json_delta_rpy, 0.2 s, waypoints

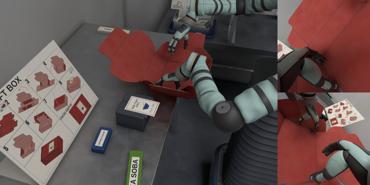R 512 -118 900, 0 0 -100, 64 77 0, 63, tips 13 2 104, 18 77 105, 4 77 105. L 512 83 815, 0 1 -100, -99 12 0, 64, tips 13 -1 104, 18 -77 106, 3 -78 105. Base. Camera 384 919 1556, 22 -71 -67, -96 -29 -1

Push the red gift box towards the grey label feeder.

{"right": {"position": {"x": 0.1, "y": 0.2, "z": -0.1}, "thumb": {"thumb_x": 0.6, "thumb_y": -0.2, "thumb_z": 0.0}, "index": {"index_x": 0.0, "index_y": -0.3, "index_z": 0.0}, "middle": {"middle_x": 0.1, "middle_y": -0.4, "middle_z": 0.1}}, "left": {"position": {"x": -0.5, "y": 1.4, "z": 0.4}, "rotation": {"roll": 0.0, "pitch": 0.1, "yaw": 0.1}, "grip": 0.78, "thumb": {"thumb_x": 0.1, "thumb_y": 0.5, "thumb_z": 0.1}, "index": {"index_x": -0.1, "index_y": 0.1, "index_z": 0.0}, "middle": {"middle_x": 0.1, "middle_y": 0.6, "middle_z": 0.2}}, "base": {"forward": 0.0, "left": -0.2, "turn_left": 0.0}}
